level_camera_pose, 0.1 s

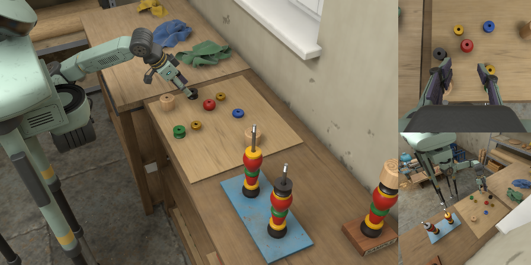R -102 820 1121, 46 87 18, 38 -1 -93, 56. Base. Camera 953, -4 68 73, 100 6 0
R475705530546587518538499407056 B500500500

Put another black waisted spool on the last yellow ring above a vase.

R472708543546587519538500408056
